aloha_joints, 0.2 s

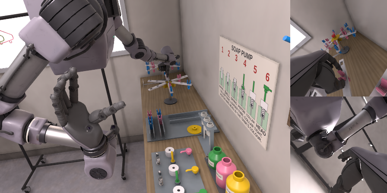R joints -60 -4 128 7 109 -10, 70 -301 586, 60 -28 75, -75 12 65, 96, tips 15 -12 123, 26 105 124, 5 106 125, -16 106 122, -40 102 103. L joints 18 42 35 3 -56 84, 330 788 184, -1 0 -100, 19 -98 0, 13, tips 15 -27 124, 22 -64 126, 5 -45 62, -12 -43 56, -28 -41 51. Torso joints 698. Base. Camera 177 -692 747, -2 90 -44, 99 -5 -14
[0.313, 0.735, 0.606, 0.058, -0.981, 1.468, 0.13, 0.015, -0.027, 0.124, 0.022, -0.064, 0.126, 0.005, -0.045, 0.062, -0.012, -0.043, 0.056, -0.028, -0.041, 0.051, -1.047, -0.065, 2.241, 0.126, 1.907, -0.178, 1.00, 0.015, -0.012, 0.123, 0.026, 0.105, 0.124, 0.005, 0.106, 0.125, -0.016, 0.106, 0.122, -0.040, 0.102, 0.103, 0.698, 0.000, 0.000, 0.000]

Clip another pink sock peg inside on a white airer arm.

[0.261, 0.759, 0.700, 0.097, -1.031, 1.469, 0.18, 0.015, -0.023, 0.124, 0.022, -0.068, 0.126, 0.005, -0.045, 0.062, -0.012, -0.043, 0.056, -0.028, -0.041, 0.051, -1.047, -0.067, 2.241, 0.126, 1.908, -0.177, 1.00, 0.015, -0.012, 0.123, 0.026, 0.105, 0.124, 0.005, 0.106, 0.125, -0.016, 0.106, 0.122, -0.040, 0.102, 0.103, 0.698, 0.000, 0.000, 0.000]
